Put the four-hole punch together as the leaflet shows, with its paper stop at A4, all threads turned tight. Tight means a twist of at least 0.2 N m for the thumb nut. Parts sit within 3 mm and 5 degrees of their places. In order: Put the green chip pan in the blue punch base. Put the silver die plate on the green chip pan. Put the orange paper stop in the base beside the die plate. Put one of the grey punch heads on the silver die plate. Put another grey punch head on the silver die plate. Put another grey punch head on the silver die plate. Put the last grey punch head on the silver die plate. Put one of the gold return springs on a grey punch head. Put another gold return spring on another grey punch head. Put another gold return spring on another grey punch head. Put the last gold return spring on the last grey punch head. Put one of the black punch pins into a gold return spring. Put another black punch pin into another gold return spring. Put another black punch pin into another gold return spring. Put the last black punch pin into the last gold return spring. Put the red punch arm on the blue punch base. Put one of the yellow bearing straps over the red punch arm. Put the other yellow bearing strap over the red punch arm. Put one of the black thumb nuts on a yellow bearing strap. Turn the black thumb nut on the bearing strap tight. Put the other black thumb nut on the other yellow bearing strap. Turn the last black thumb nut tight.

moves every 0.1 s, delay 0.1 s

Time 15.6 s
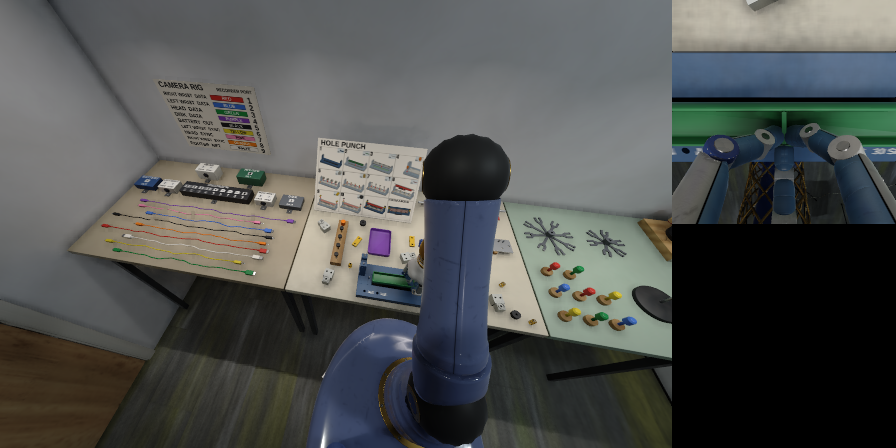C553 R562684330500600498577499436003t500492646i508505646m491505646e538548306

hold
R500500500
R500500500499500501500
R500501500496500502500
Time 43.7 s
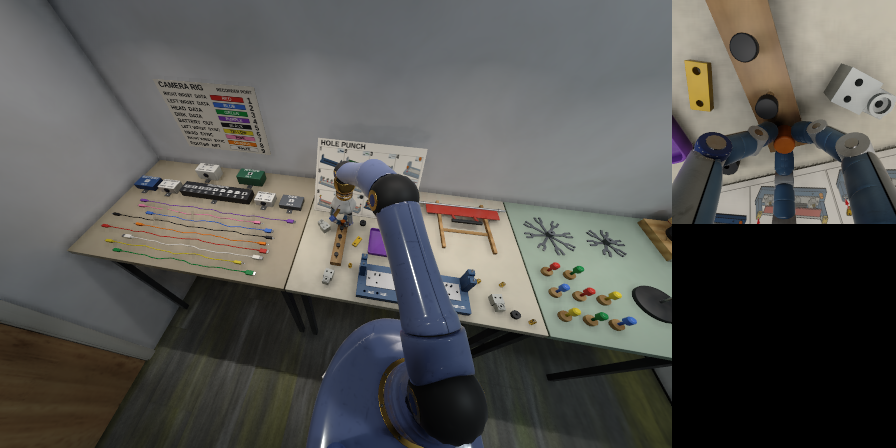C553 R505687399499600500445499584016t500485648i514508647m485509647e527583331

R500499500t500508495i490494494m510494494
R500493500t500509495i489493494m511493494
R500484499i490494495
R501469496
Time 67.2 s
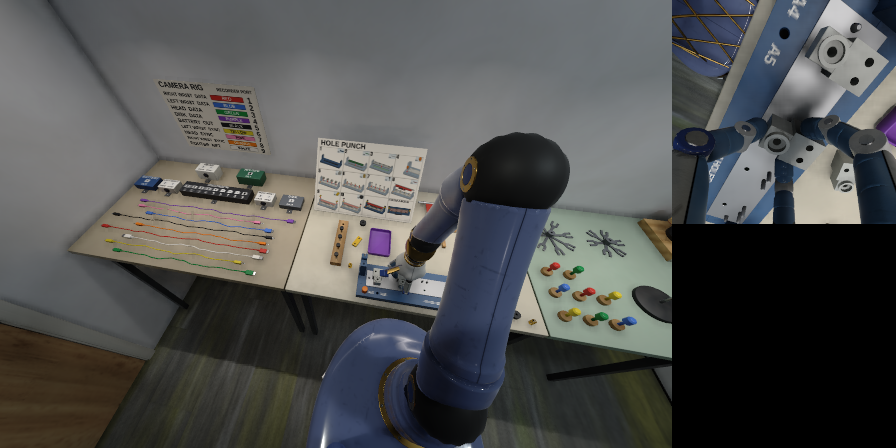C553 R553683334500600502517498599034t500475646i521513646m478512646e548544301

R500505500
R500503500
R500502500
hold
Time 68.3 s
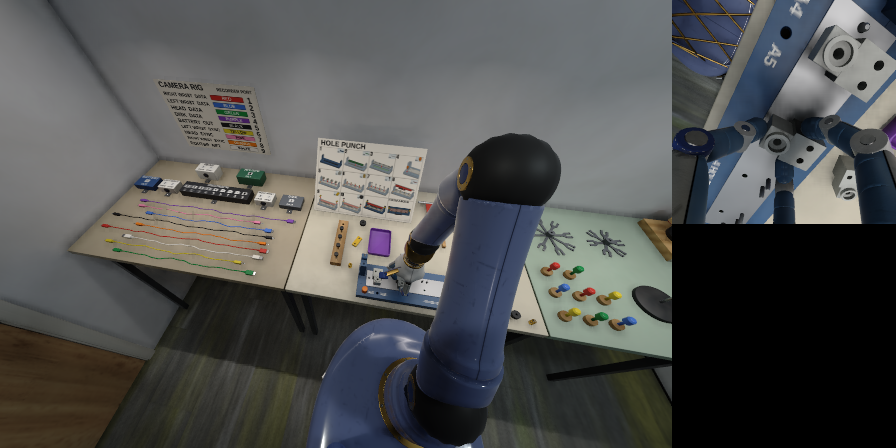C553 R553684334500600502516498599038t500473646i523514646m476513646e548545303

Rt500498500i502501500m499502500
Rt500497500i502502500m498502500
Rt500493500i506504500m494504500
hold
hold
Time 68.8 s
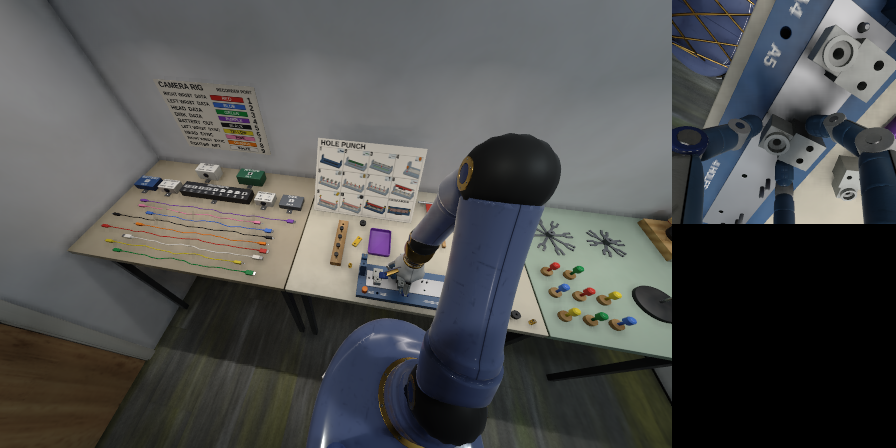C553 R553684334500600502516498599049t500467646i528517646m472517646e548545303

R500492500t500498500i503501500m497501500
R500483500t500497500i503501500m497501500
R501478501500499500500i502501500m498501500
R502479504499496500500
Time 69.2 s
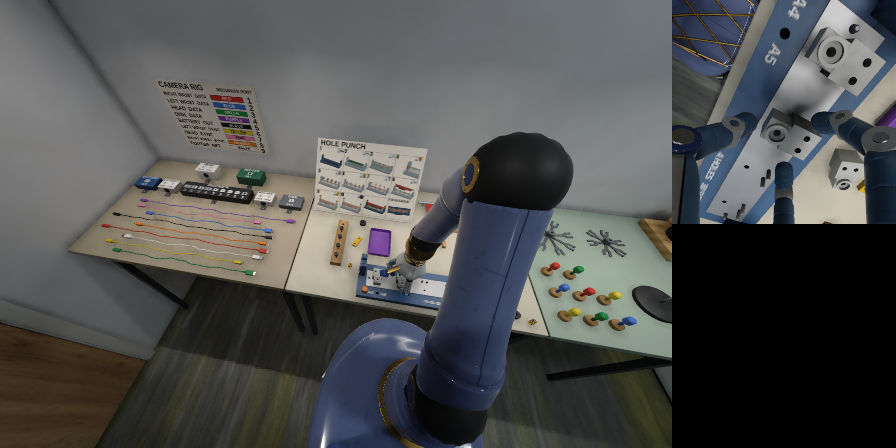C553 R553678334500600503515497599056t500464646i531518646m469518647e547542298

R506487514499487500500
R510496525499478500500t500500501
R515500535499469499500
R518501542499463499500
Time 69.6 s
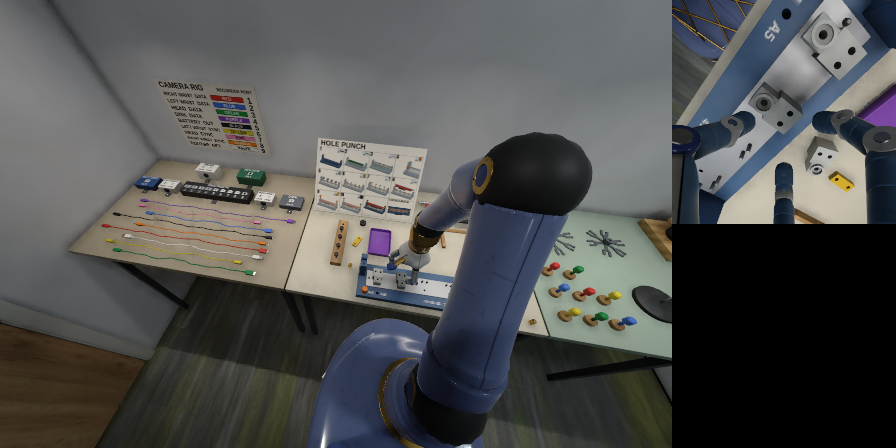C553 R557675344500600501485499599057t500463647i532518646m468518647e551543299

R518505542499462500500
R517509539499465500500
R512510529500474500500
R507509518501484500500
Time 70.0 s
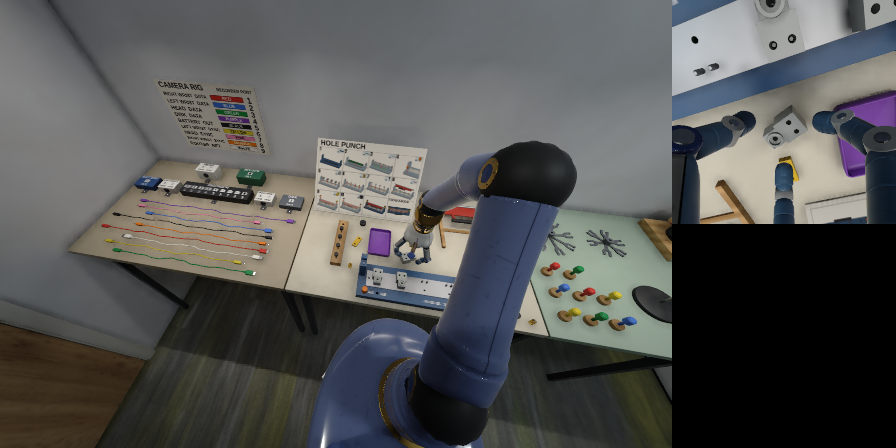C553 R564679360499600499437500578057t500463647i532518646m468518647e560552308

R503506508501492500500
hold
hold
hold
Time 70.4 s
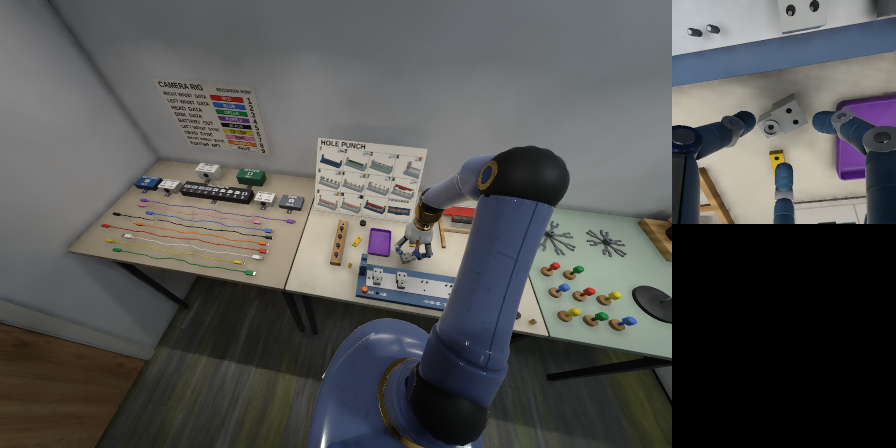C553 R565680362500600500434500575057t500463647i532518646m468518647e561554310

R500504500
R500510500
R499515500500501500500
R499518500
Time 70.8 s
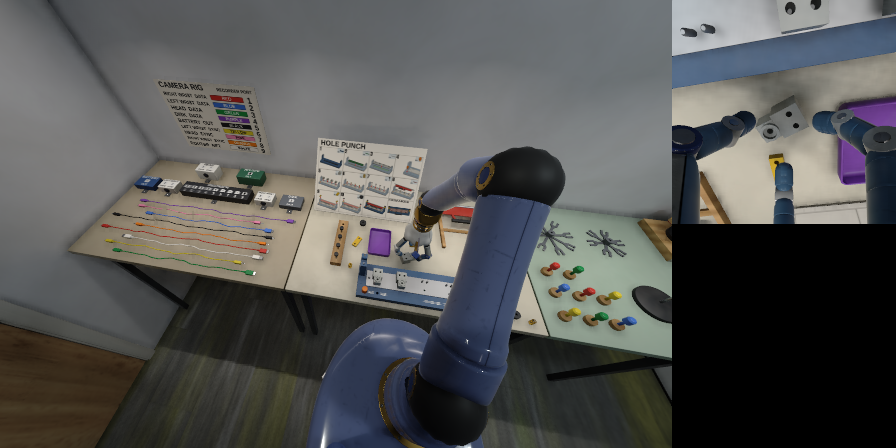C553 R564684362500600500434500576057t500463647i532518646m468518647e561556312

R499517500
R500515500501500500500
R500510500
R500506499
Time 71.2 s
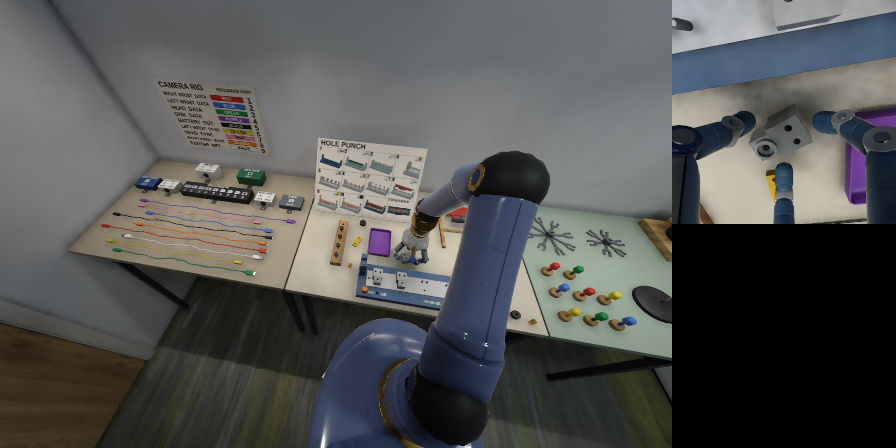C553 R564690362499600500435499576057t500463647i532518646m468518647e562560315

R500503500
R500501500
hold
hold
Rt500506500i496497500m504498500
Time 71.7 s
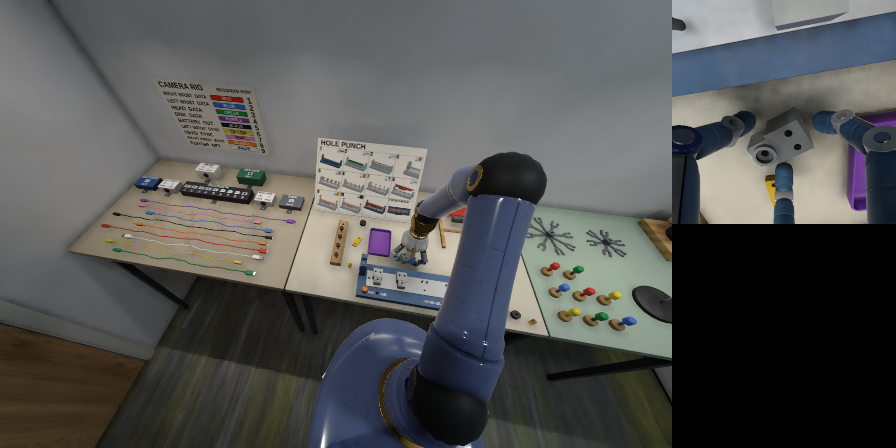C553 R564691362500600501435499576057t500463647i532518646m468518647e562560316

hold
Rt500506500i496498500m504498500
Rt500506500i496498500m504497500
Rt500506500i496498500m504497500
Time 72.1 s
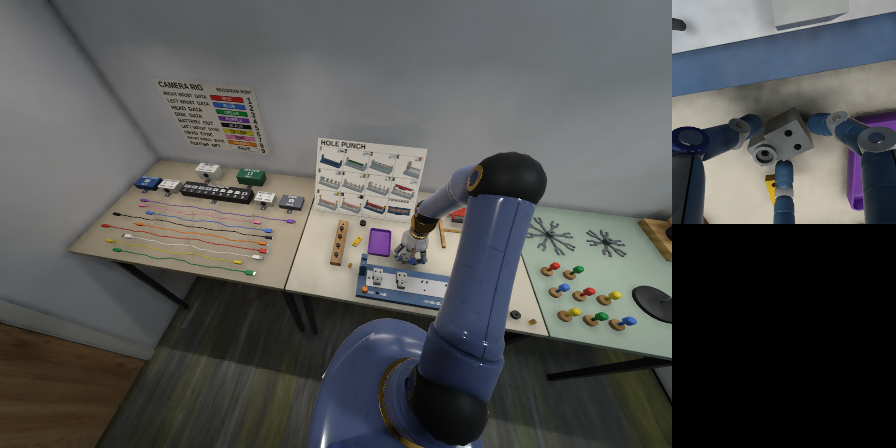C553 R564691362500600501435499576043t500472647i526515646m474515646e562560316

Rt500506500i496498500m504498500
Rt500506500i496498500m504498500
Rt500501499i496498500m504498500
Ri501500500m504498500
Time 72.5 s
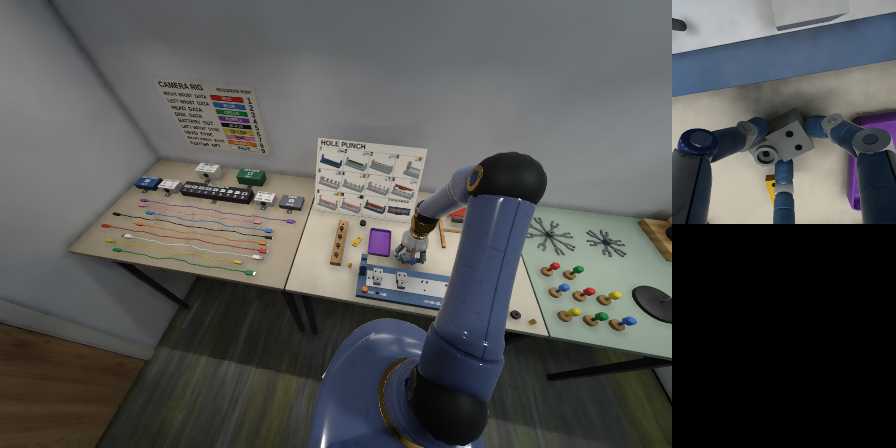C553 R564691362500600501435499576037t500475647i524514647m477513647e562560316

Rt500505499i497498499m502499499
Rt500509497i493495497m506497497
Rt500510498i491494497m507496497
Rt500508497m507495497
hold
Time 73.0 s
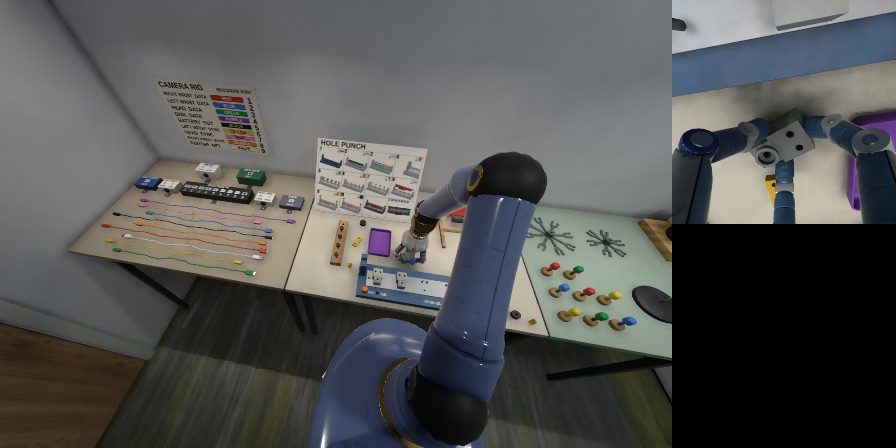C553 R564691362500600501435499576035t500477647i524514647m478513646e562560316

hold
R500491499500502500500
R501481498500505500500
R502470492500514500500i491494496m508494497
R503464487500525500500
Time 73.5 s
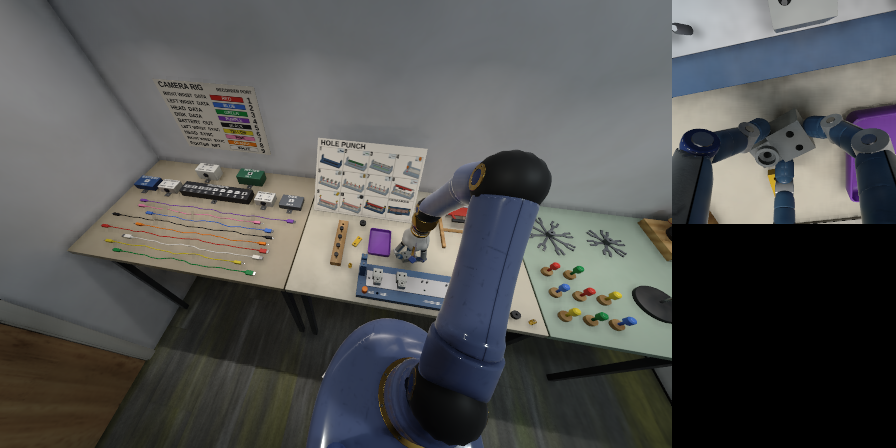C553 R565686361500600501439499579035t500477647i524514647m478513646e561555311

R505473482500536500500i490494496
R506487478499543501500t500509497i489494496m509494496
R506496477499546501500t500510496i488493495m511493495
R506498477499546500500
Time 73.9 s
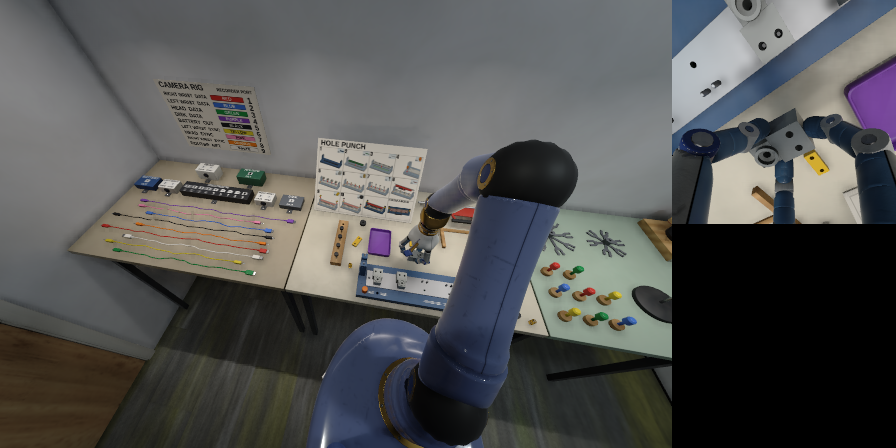C553 R567677353499600500490499599034t500477647i523514647m478513646e556548305

R506499477499546500500
R507499477499546500500
R507499476499546500500
R506499477500546500500
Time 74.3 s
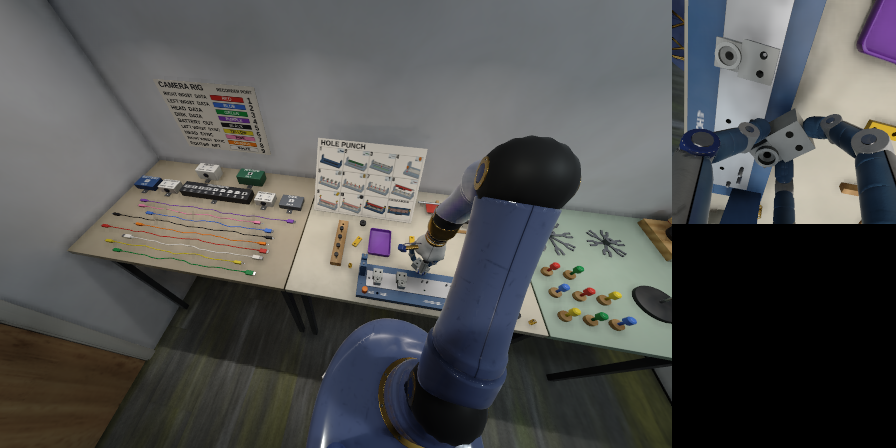C553 R570677341499600500563501578034t500478647i523514646m478513646e552545302

R506499479500542500500
R505499482499536500500
R503500488499524500500
R501502493499513500500
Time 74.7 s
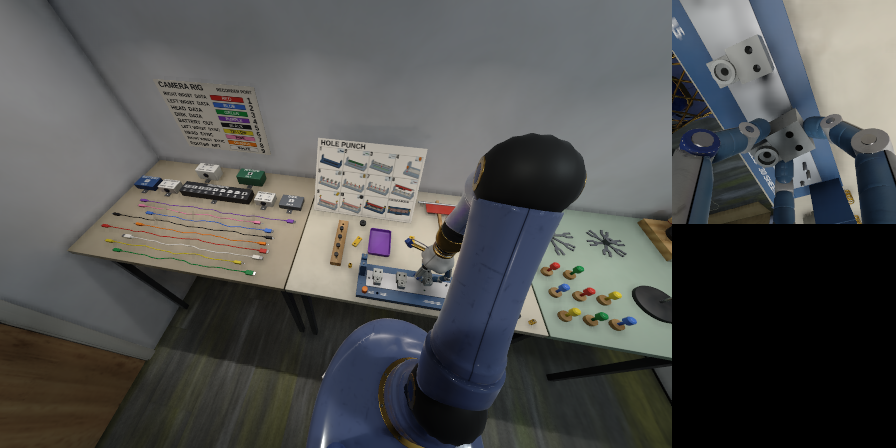C553 R572677334499600500592501538034t500478647i523514646m478513646e550543300

R501501497499505500500
hold
hold
hold
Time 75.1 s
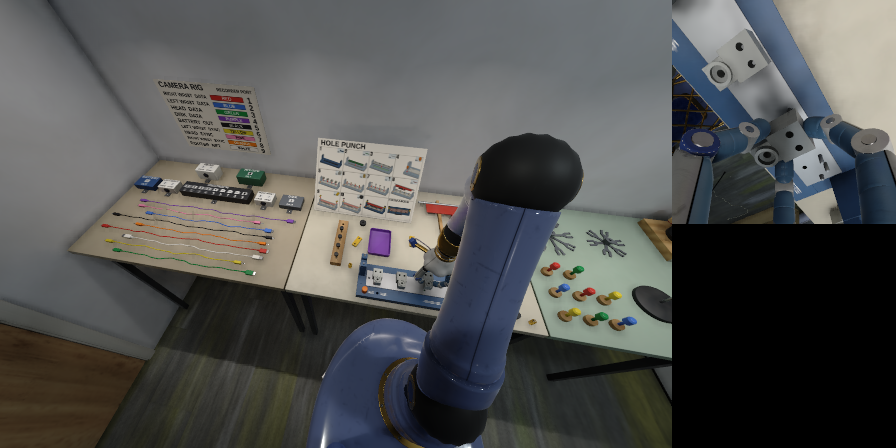C553 R572677333499600499595501531034t500478647i523514646m478513646e550544300

R501502500500500499500
R501505499
R501507499
R501506500
R501505500
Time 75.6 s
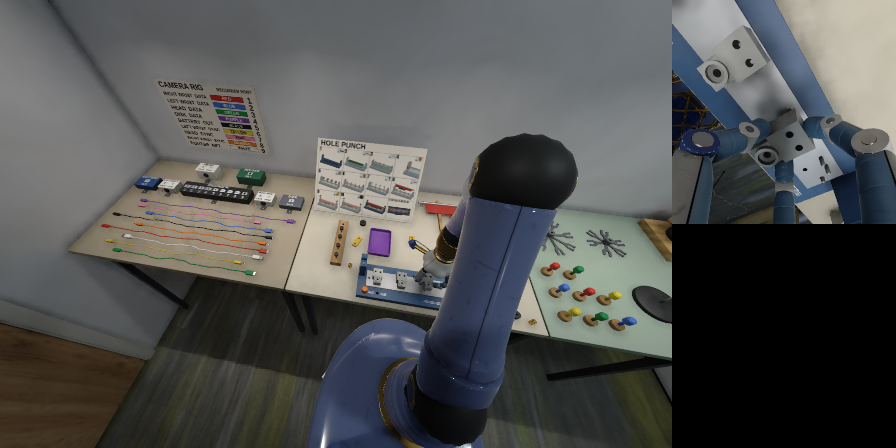C553 R573680333500600499595501531034t500478647i523514646m478513646e551545302

R500505500
R500506500
R500506500
R500505500
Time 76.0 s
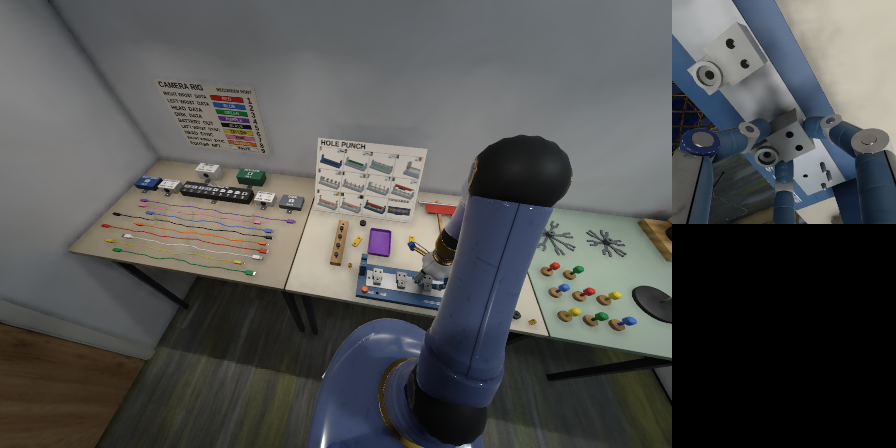C553 R573682333500600499595501531034t500478647i523514646m478513646e552547304

R500505500
R500503500
R500502500
hold
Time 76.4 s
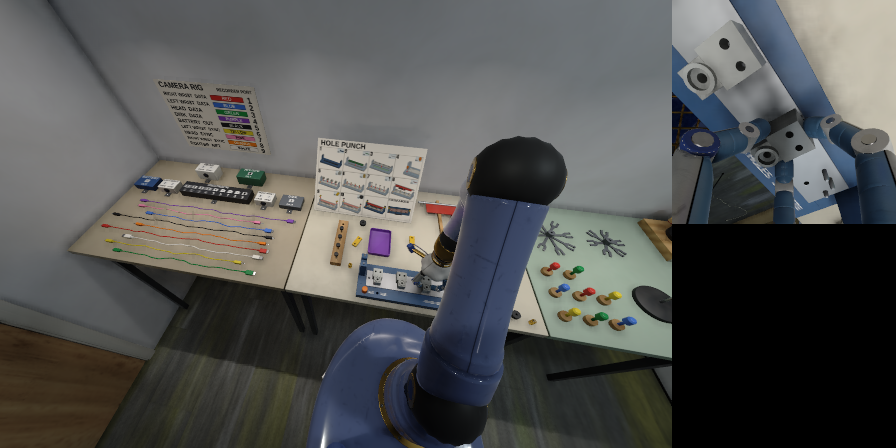C553 R573684333500600499595501531034t500478647i523514646m478513646e553548305

hold
R500501500500499500500t500507498i491495497m508495497
Rt500502499i497498499m503498499
Rt500499500i501500500m499500500
Rt500499500i501500500m499501500
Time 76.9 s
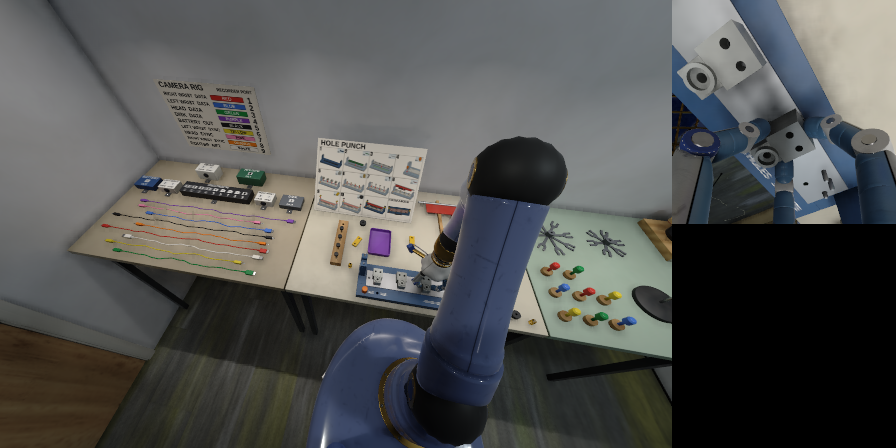C553 R573685333500600499595500532037t500476647i524515647m476514647e553548305

Rt500498500i502501500m499501500
Rt500498500i502501500m498501500
Rt500493500i505503500m495503500
Rt500490500i507503500m493504500
Ri504502500m495503500
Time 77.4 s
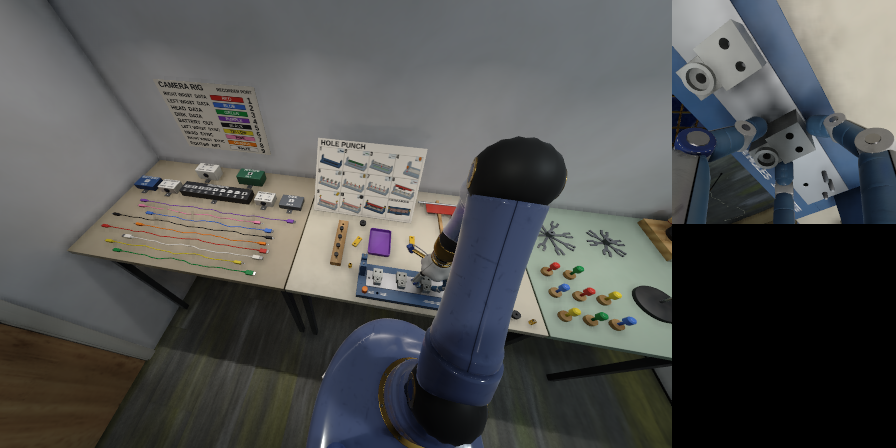C553 R573685333500600499595501532048t500469647i529517647m472516647e553548306

Rm498501500
R500498500t500498500m499501500
R500492500t500498500i501500500m499501500
R501483499
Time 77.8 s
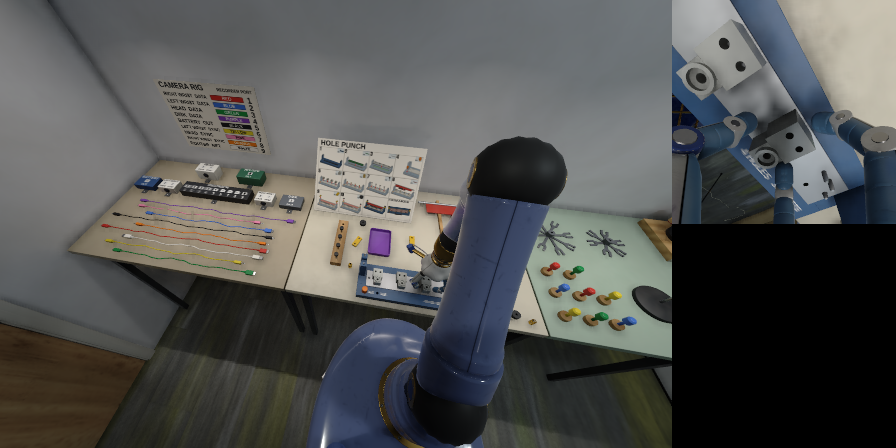C553 R573684333500600499595501532055t500465647i531518647m470518647e552547304

R504469499m499500500
R509458497500499500500
R522458494500498500500
R536467491500497500500
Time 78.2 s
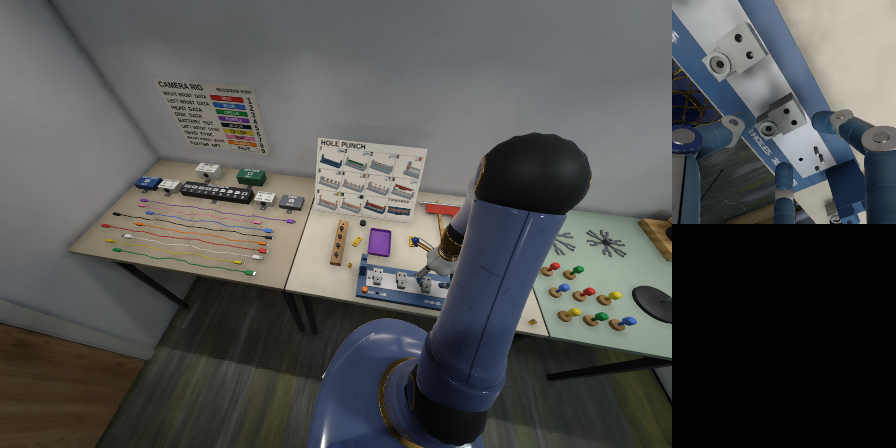C553 R578668332500600500594500534057t500463647i531518647m469518647e550539293

R550481489500497500500
R559492488500496500500
R562498487499495500500
R562502486500495499500
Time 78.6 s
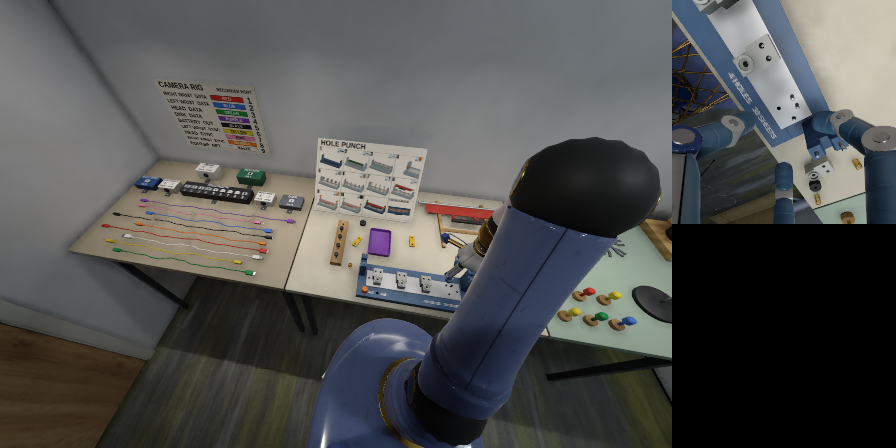C553 R598663328499600500592500538057t500463647i531518647m469518647e560540291

R561510486500496499500
R559519486500496499500
R550530489500496499500
R538535492
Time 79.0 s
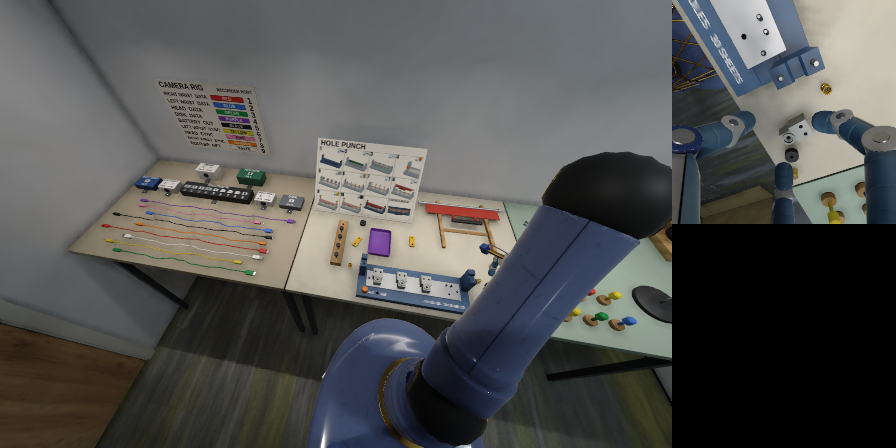C553 R623669322499600500590501544057t500463647i531518647m469518647e576549295

R522529495
R510519498501499499500
R502509500
R500502500500500499500
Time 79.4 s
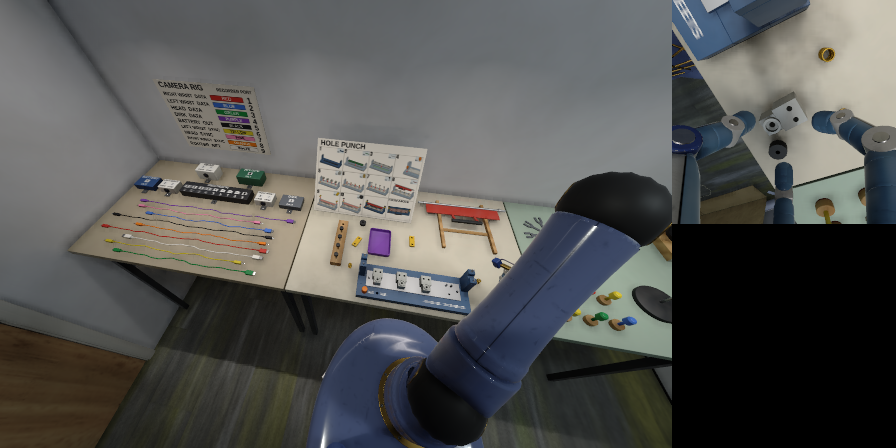C553 R632680320499600501589500546057t500463647i531518647m469518647e584555298

hold
hold
R500505501
R500510501
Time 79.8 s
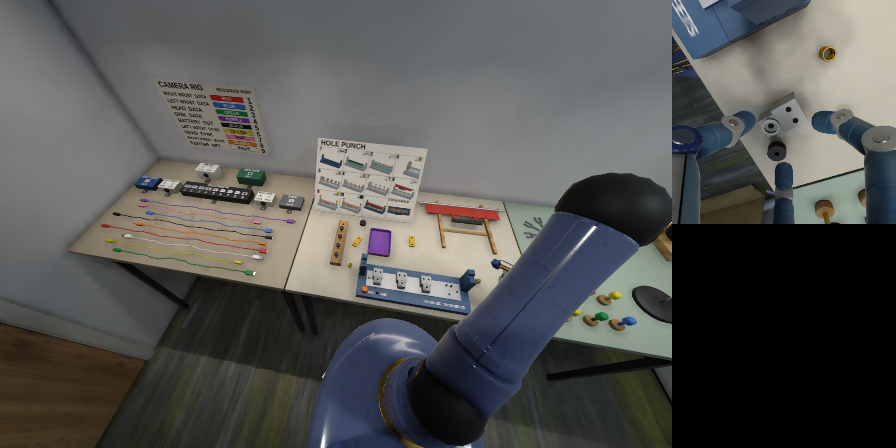C553 R632680320500600500589500546057t500463647i531518647m469518647e584555298

R500516501
R500519501
R500518501
R500515500
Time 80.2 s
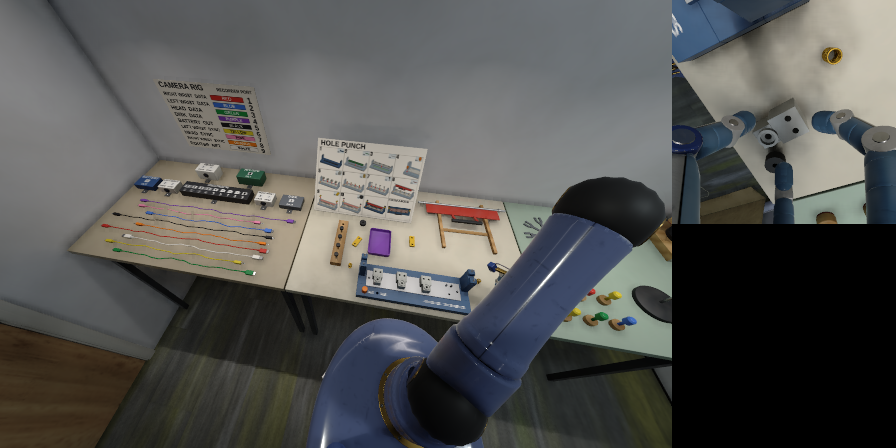C553 R632687321500600500589500546057t500463647i531518647m469518647e587560300

R500511500
R500507500
hold
hold
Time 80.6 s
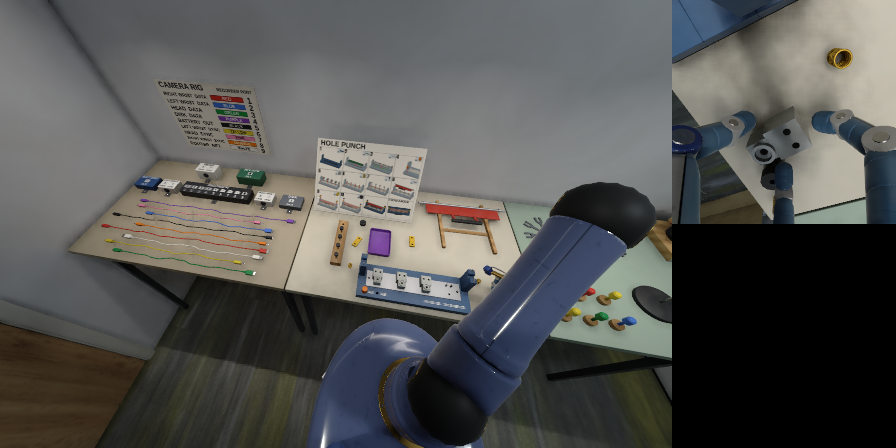C553 R632691321500600500589500546057t500463647i531518647m469518647e588562301

hold
Rt500506500i495497500m504498500
hold
Rt500506500m504498500
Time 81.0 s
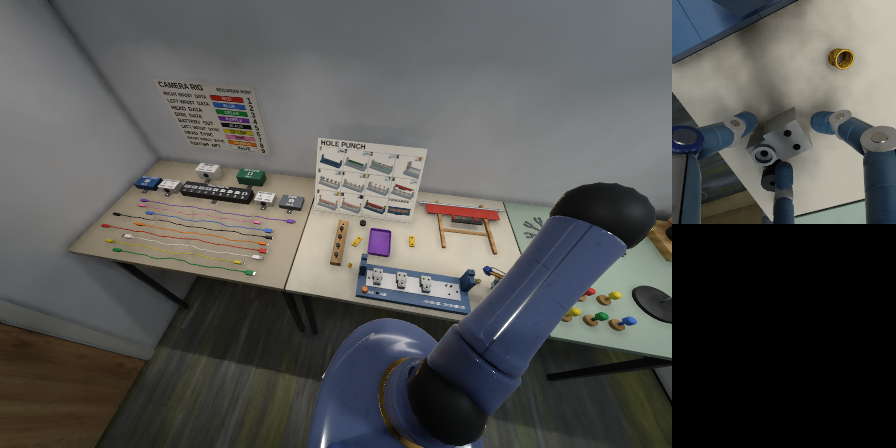C553 R632691321500600500589500546048t500469647i527516647m472516647e588562301

Rt500506500i495497500m504498500
Rt500506500i495498500m504497500
Rt500506500i495497500m504497500
Rt500503500i495497500m504497500
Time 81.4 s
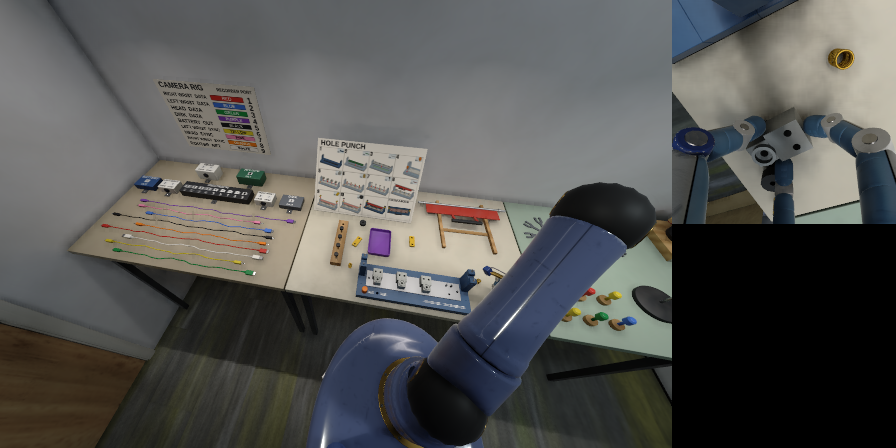C553 R632691321500600500589500546038t500474647i524514647m476514647e588562301

Rt500500499i500500499m504498500
Rt500500499i500500499m505498500
Rt500505498i495497498m503499499
Rt500509498i490494497m506497497
Rt500509497i489493496m507496496
hold
Ri491494497m507495497
Rt500507498
hold
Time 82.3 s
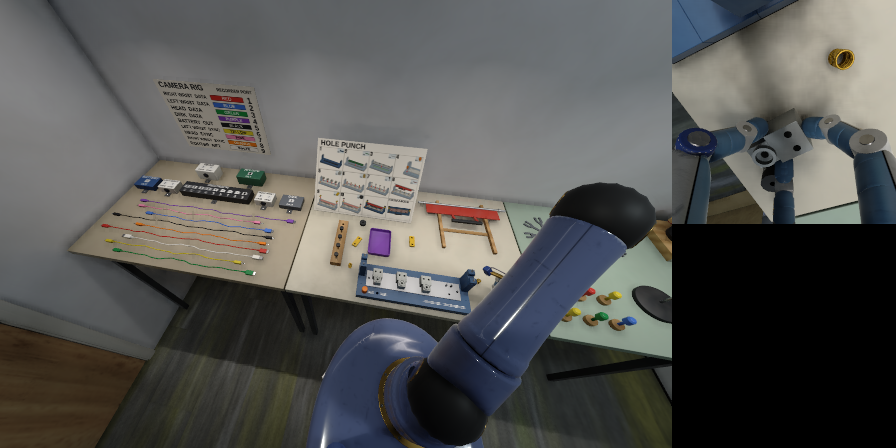C553 R632691321500600500589500546034t500475647i522513647m478513646e588562301

hold
R500494500
R499485500
R495472501
R489460502500501500500
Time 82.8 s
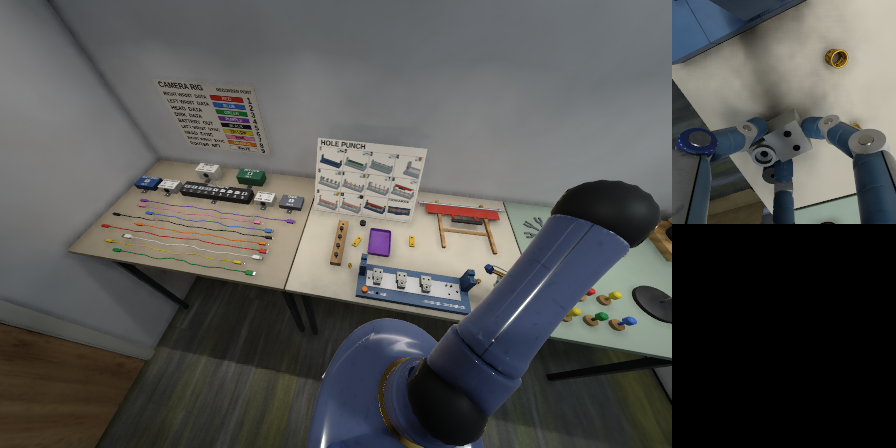C553 R631685321500600500589500546034t500475647i522513647m478512646e585558299

R477452505500502500500t500509497i490493496m509495497
R465452509500503500500t500510496i489492495m510494496
R454460512500505500500t500511496i488492495m511494495
R448472513499505501500
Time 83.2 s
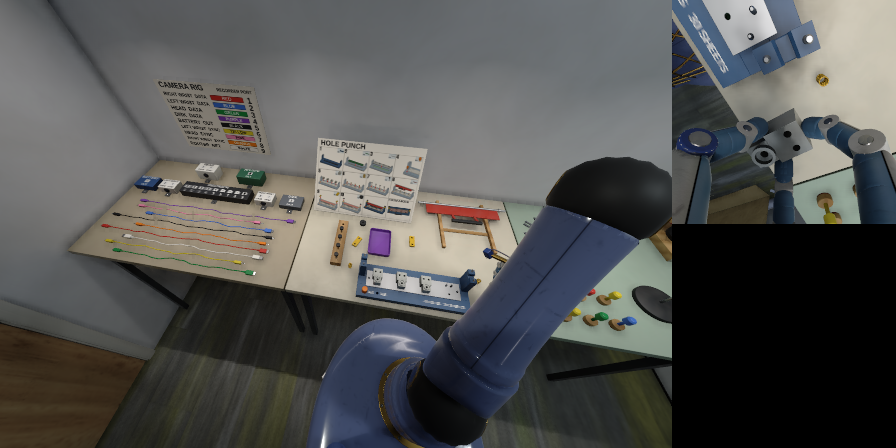C553 R614665325501600501591499541034t500476647i522513647m478513646e569544294

R447485513499505501500t500510496m511493495
R450497512499505501500
R460509510500504501500
R473518508500503501500
